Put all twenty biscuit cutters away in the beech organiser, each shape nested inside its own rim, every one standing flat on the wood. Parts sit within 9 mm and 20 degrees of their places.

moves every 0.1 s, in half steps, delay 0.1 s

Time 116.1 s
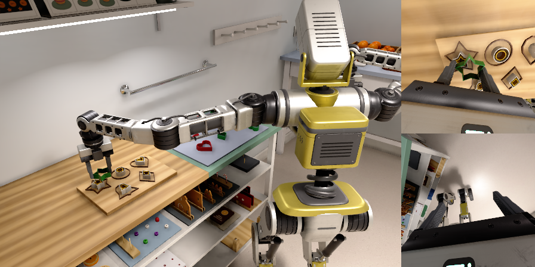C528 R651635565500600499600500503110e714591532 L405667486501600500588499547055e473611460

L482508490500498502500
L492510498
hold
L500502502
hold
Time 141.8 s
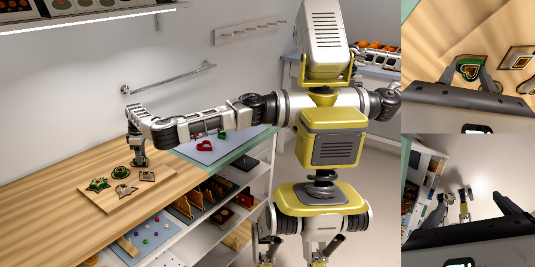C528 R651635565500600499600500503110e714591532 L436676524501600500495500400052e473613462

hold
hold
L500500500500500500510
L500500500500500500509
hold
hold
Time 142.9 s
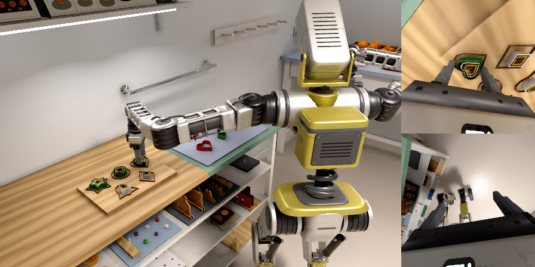C528 R651635565500600499600500503110e714591532 L436673524500600500495500400061e473613462

L515474520500508500500
L525478539500512500504
L534486557500516500500
L542492569500518500500
L548496575500518500500
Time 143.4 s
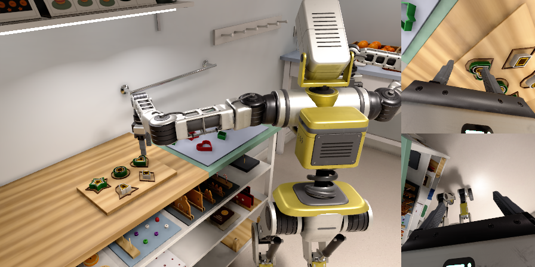C528 R651635565500600499600500503110e714591532 L442668533500600500485500401065e471611466

L550498579500518500500
L548500579500518500500
L548500579500516500500
L548500579500516500500
L544502571502518500500
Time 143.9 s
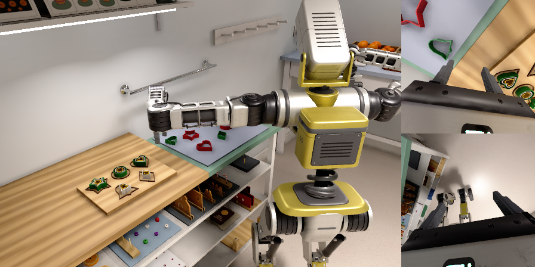C528 R651635565500600499600500503110e714591532 L456668555500600499469499405065e467608482

L538504561502518500500
L531510549500516500500
L523520535500514500500
L513524520500510500500
L504516510
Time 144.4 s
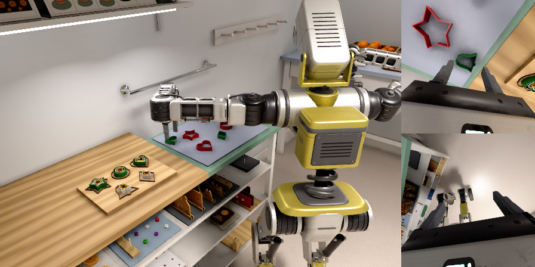C528 R651635565500600499600500503110e714591532 L464671568500600500455499411065e467606496

L502508504
hold
hold
hold
L498508500
L498516500
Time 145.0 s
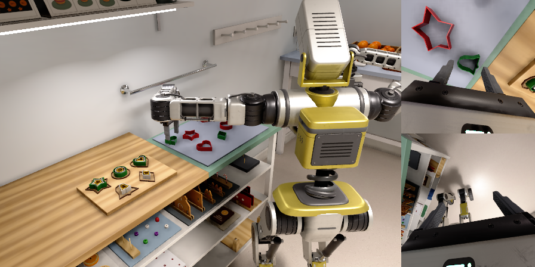C528 R651635565500600499600500503110e714591532 L465673569500600500454500411065e467607498

L500524500500498500500
L500526502
L500522500
L500512500
L500504500
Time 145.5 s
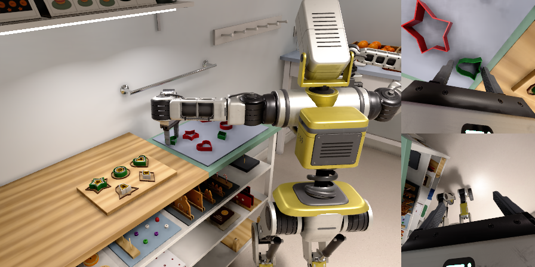C528 R651635565500600499600500503110e714591532 L465678569500600500455500411065e468607499

hold
L500500500500500500485
hold
hold
hold
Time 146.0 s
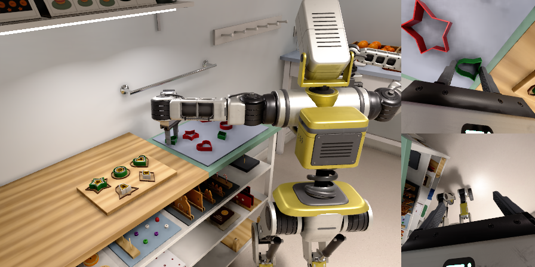C528 R651635565500600499600500503110e714591532 L465679569500600500455500411054e468607499

hold
L500500500500500500494
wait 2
L500490500
L500478500
L500466500
L500460498
L494462482500490500500
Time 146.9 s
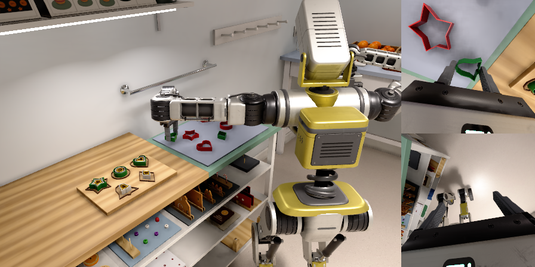C528 R651635565500600499600500503110e714591532 L465673569500600500455500411054e467607498

L485470462500480500500
L474480439500472500500
Re500498500 L468488419500466500500e502514422
L464494407500462500500
L461498401500462498500
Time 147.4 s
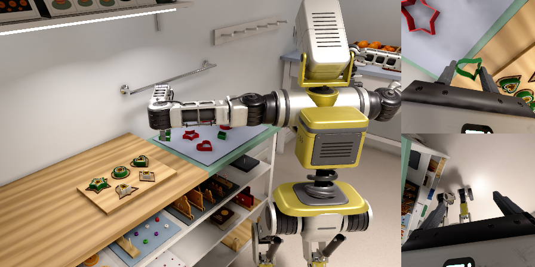C528 R651635565500600499600500503110e714591532 L459667554500600501477500403054e467608485

L459500397498464500500
L459500397498464500500e526522415
L459500397498464500500
L459502397500464500500
L459500397500464500500
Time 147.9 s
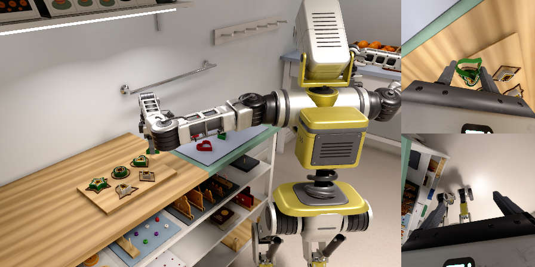C528 R651635565500600499600500503110e714591532 L447667526500600500512500401054e473613461

L459500399500462500500e534510441
L459500399498462500500e537512445
L459500399498464500500e535510453
L461500399498464500500
L461500403500464500500
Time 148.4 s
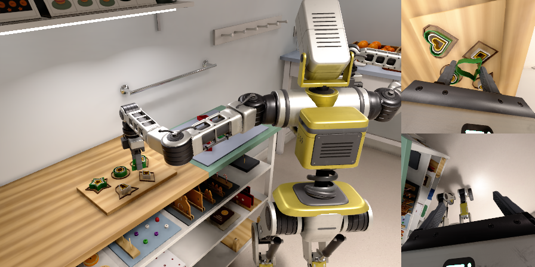C528 R651635565500600499600500503110e714591532 L436667498500600500545500411054e482616445

L466502413500464500500e523502473
L472504429500464500500e518504482
L479506449498470500500e512506490
L485508464498476500500e508504494
L493510480
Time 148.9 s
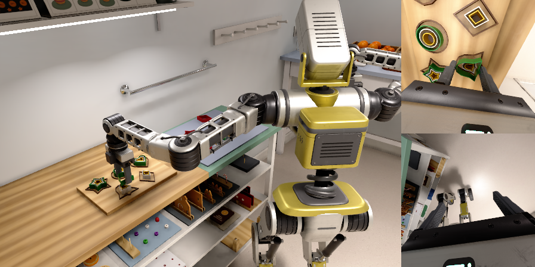C528 R651635565500600499600500503110e714591532 L429668479500600500570500429054e488616439

L498510492
L498506500500500502500
hold
L500500500500500500500
hold
hold
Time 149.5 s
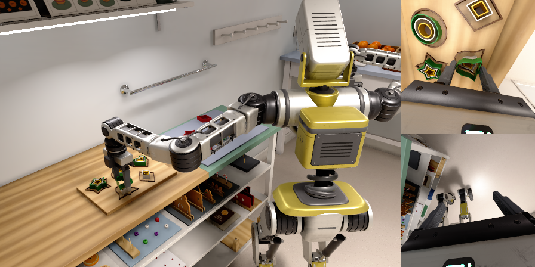C528 R651635565500600499600500503110e714591532 L428669477500600500573500432054e488617438

L502502500
L502508500
L502516500502500500500
L500524500
L500526500
L500522500
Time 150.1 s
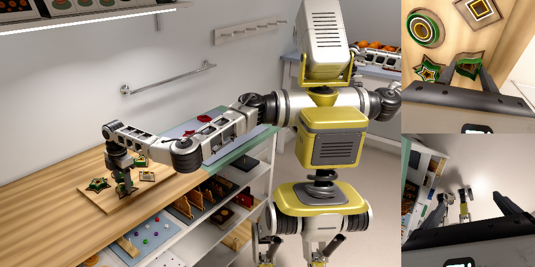C528 R651635565500600499600500503110e714591532 L428673477500600500573500432054e489618438

L500516500
L500510500
hold
L500502500
hold
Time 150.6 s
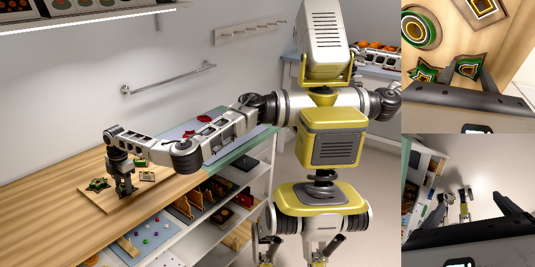C528 R651635565500600499600500503110e714591532 L428677477500600500573500432054e489619438

hold
L500500500500500500510
L500500500500500500509
L500498500
L500492500
L500484500
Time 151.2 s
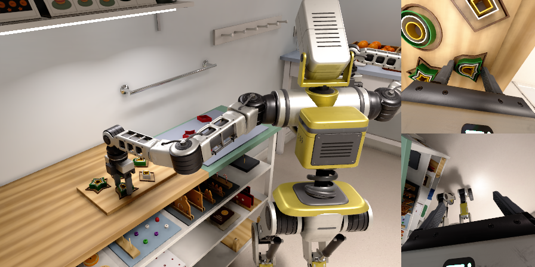C528 R651635565500600499600500503110e714591532 L428677477500600500573500432063e489619438

L500476500
L502472502e498496500
L514472516500496500500e502500498
L529476531500494500485
L545484549500492500500
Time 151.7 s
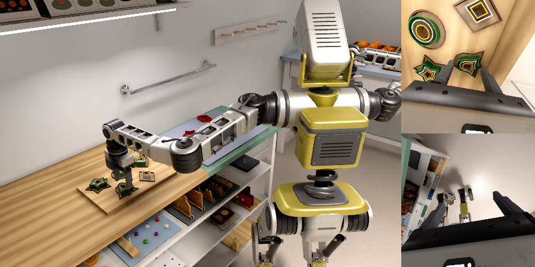C528 R651635565500600499600500503110e714591532 L429670479500600500574500433063e489617438

L560490562500490500505
L570494574500490498500e496504504
L574498580500490498500e490510512
L576500584500490500500e484510518
L578500584500490500496e479506525
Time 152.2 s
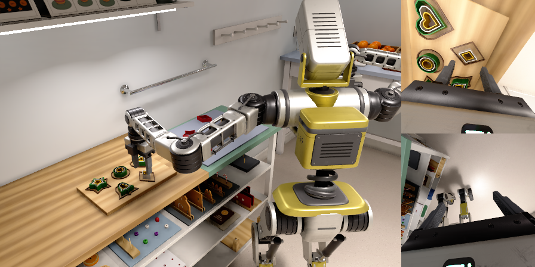C528 R651635565500600499600500503110e714591532 L446668496500600500579500439059e489618438

L578500582500490498500e473504531
L576500584502490498500e467500541
L578500584502488498500e463498549
L578500582500488500493e460496557
L576500582500490500500
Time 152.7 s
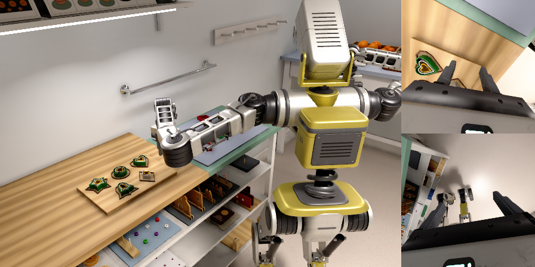C528 R651635565500600499600500503110e714591532 L467668519500600500585500447055e481618448

L576500584502490498500
L578500584502490498500
L578500582500490500500
L576500582500490500500
L576500582500488498500
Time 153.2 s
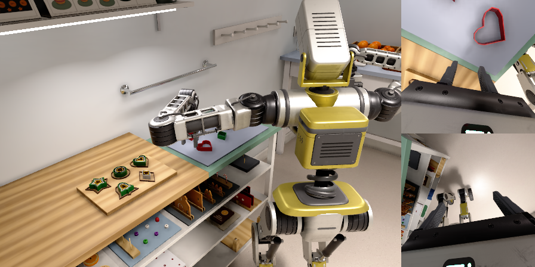C528 R651635565500600499600500503110e714591532 L488668541500600500589500455048e469612472

L578498584502488498500
L576498584502490500500
L576500580500490500500
L572500578500490500500e525470613
L566502568502490498500e528472593
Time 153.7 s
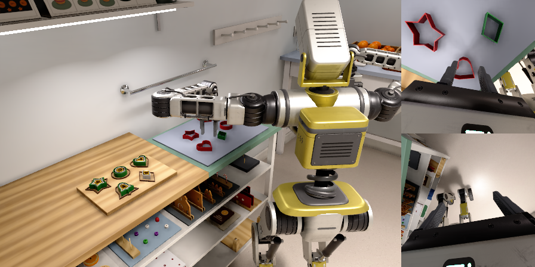C528 R651635565501600499600499503110e714591532 L509668563499600499594500465048e469604505

L554506559502490500500
L539516543502492500500
L527524529502494500500
L512522516
L504512506500498498500
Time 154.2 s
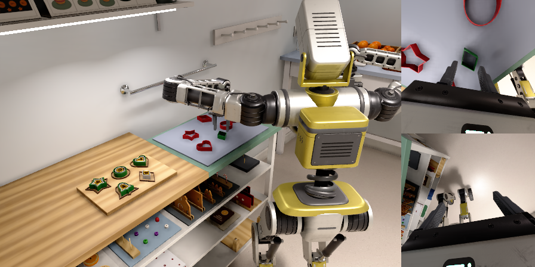C528 R651635565500600499600500503110e714591532 L522671577500600500596500473048e476600525

L500504502
L500502500500500500500
hold
hold
hold
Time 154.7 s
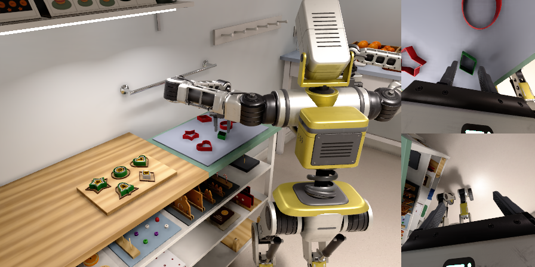C528 R651635565500600499600500503110e714591532 L523673578500600500596500473048e477601526

L500506498
L498514498
L498522500
L498524500
L500520500
L500512500
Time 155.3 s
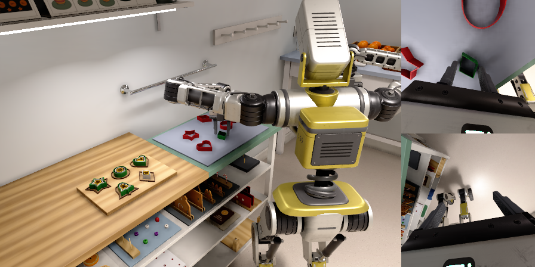C528 R651635565500600499600500503110e714591532 L523677578500600500596500473048e477602526

hold
hold
L502500500500500500485
hold
L500500500
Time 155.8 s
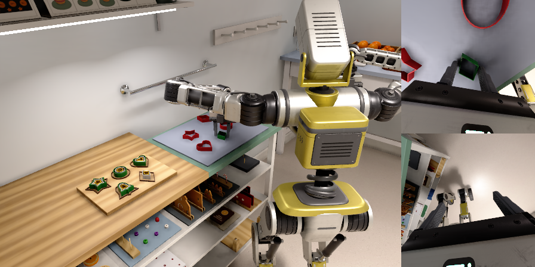C528 R651635565500600499600500503110e714591532 L523678578500600500596500473045e477603526

hold
hold
L500500500500500500494
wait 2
L500490500
L500478500
L500468500
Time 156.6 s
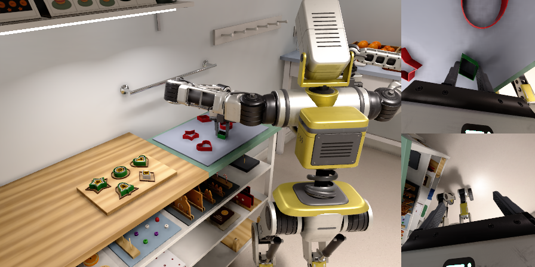C528 R651635565500600499600500503110e714591532 L523677578500600500596500473037e477602526

L498462498
L486464486500496500500
L473470471500492500500
L455480451500490500500
L440488438500490500500
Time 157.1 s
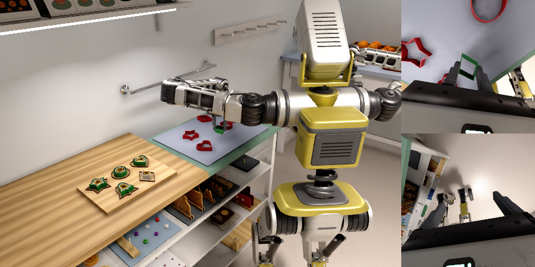C528 R651635565500600499600500503110e714591532 L519668574500600500597500477037e474601521

L430494426498488500500
L426496422498488500500
L424500420500488500500
L424502418500488500500
L424500420498488502500e511542386
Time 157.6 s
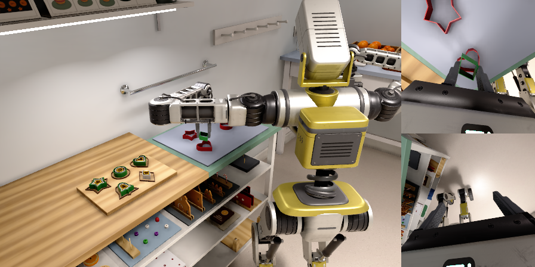C528 R651635565500600499600500503110e714591532 L499667553501600501599500488037e467607492

L424500420498488502500e521544393
L424502420498488500500e529538395
L422500418498488500500
L422500420500488502500
L424500420500488502500
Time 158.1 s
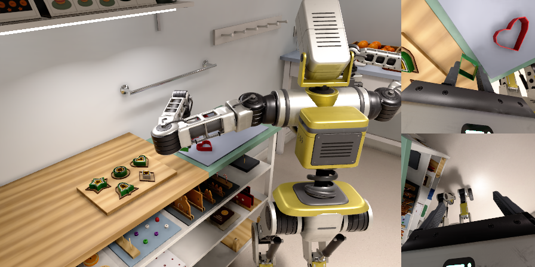C528 R651635565500600499600500503110e714591532 L478667531500600500600500499037e473617462

L424500420498488500500e540516435
L424500420498488500500
L424500422500488500500
L428500424500488502500e527478461
L436502434498488502500
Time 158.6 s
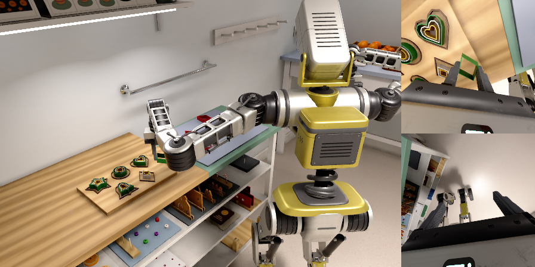C528 R651635565500600499600500503110e714591532 L458667509501600500599499511037e484620444

L446504443498488502500
L459506459500490500500
L473506473500492500500
L486508486
L496510494
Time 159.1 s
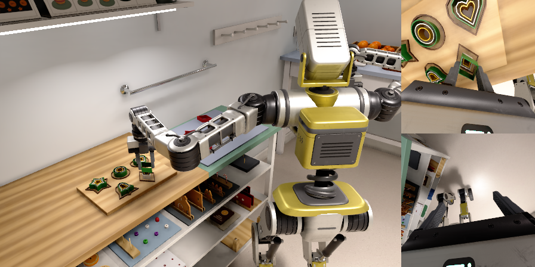C528 R651635565500600499600500503110e714591532 L446668498500600500598500519037e488616439

L498508498
hold
L500500502
hold
hold
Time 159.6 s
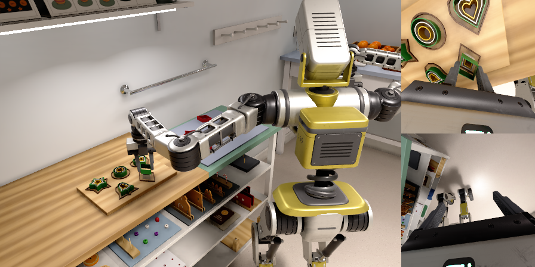C528 R651635565500600499600500503110e714591532 L446669497500600500598500519037e488616439

hold
L500504502
L500508502502500500500
L500516502
L500522500
L500522500e502510500
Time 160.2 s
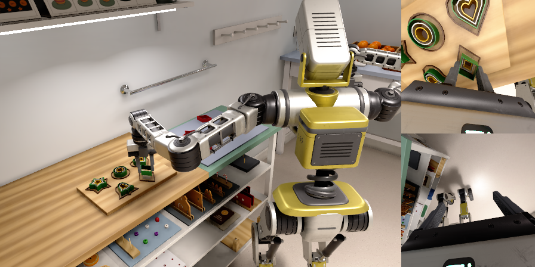C528 R651635565500600499600500503110e714591532 L446672498500600500598500519037e488617439

L500520500e502510500
L500516500e502508500
L500510500
L500506500
hold
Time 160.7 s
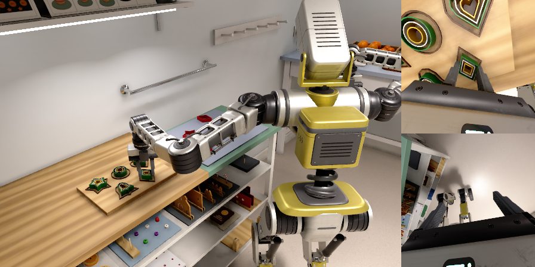C528 R651635565500600499600500503110e714591532 L446676498500600500598500519037e488619439

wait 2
L500498500500500500510
L500500500500500500509
L500500500
hold
L500496500
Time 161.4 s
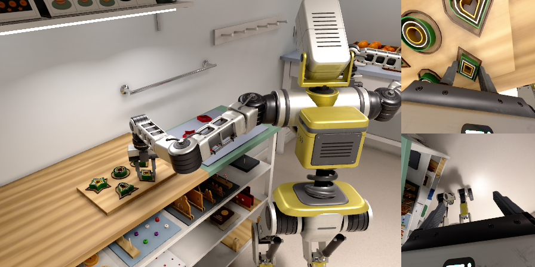C528 R651635565500600499600500503110e714591532 L446676498500600500598500520046e488619439

L500488500
L500480500
L500476500
L504474508500498500500
L513474524500496500500
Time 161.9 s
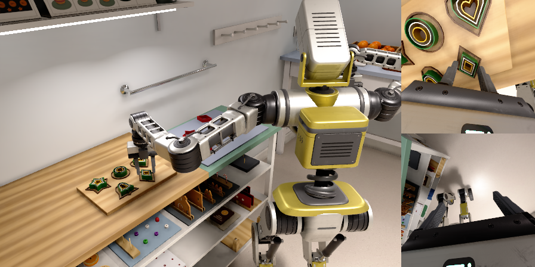C528 R651635565500600499600500503110e714591532 L446672498500600500598500519046e488617439

L521478545500494500505e482500518
L530486565500494500500e471502535
L534492579500494500505e465498543
L540496587500492500500e461496553
L542498593500492500505e460492559
